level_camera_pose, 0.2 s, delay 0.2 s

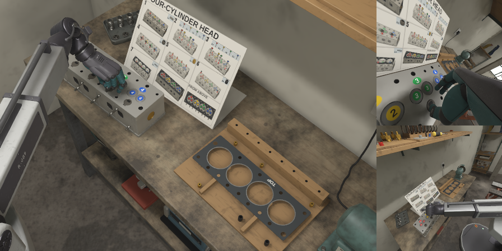R -242 1146 975, 5 99 -12, 94 -8 -33, 33, tips 16 24 122, 24 72 123, 6 71 123, -9 32 78, -18 32 70. Base. Camera 1274, 0 81 58, 100 0 0
R439787494505599488594492467033t500500500i500500500m500500500r500500500l500500500 B500500500

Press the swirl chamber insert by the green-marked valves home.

R438786494501599489594495467034t499499500i500499501r500500499l500501501
